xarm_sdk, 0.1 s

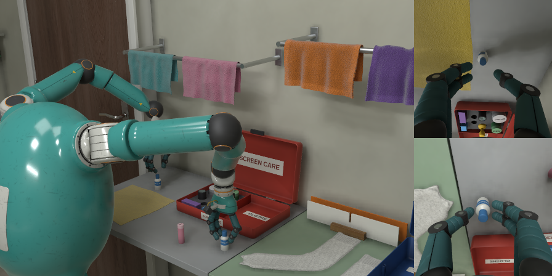R 336 -374 45, 0 1 -100, 0 100 1, 31, tips 0 -24 145, 12 24 147, -12 24 146. L 534 136 99, 0 0 -100, 100 0 0, 38, tips 0 28 146, 12 -27 147, -12 -27 147. Base. Camera -788 -1342 846, 70 64 -31, 67 -74 -4
right.set_servo_cartesian([335.5, -373.8, 45.0, 179.7, 0.3, -179.8])
right.set_gripper_position(207)
right.move_thumb(0.0, -24.2, 145.4)
right.move_index(11.5, 23.5, 146.5)
right.move_middle(-11.5, 23.8, 146.2)
left.set_servo_cartesian([534.2, 136.1, 99.2, 179.8, 0.2, 90.0])
left.set_gripper_position(253)
left.move_thumb(0.0, 28.1, 145.5)
left.move_index(11.5, -26.6, 146.9)
left.move_middle(-11.5, -26.6, 146.9)
base.move(0.0, 0.0, 0.0)

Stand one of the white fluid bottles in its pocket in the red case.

right.set_servo_cartesian([336.0, -374.7, 39.7, 179.7, 0.3, -179.8])
right.move_thumb(0.0, -25.1, 145.4)
right.move_middle(-11.5, 22.9, 145.8)
left.set_servo_cartesian([536.0, 141.0, 89.8, 179.6, 0.1, 89.9])
left.set_gripper_position(254)
left.move_thumb(0.0, 28.2, 145.5)
left.move_index(11.5, -26.3, 146.8)
left.move_middle(-11.5, -26.3, 146.8)
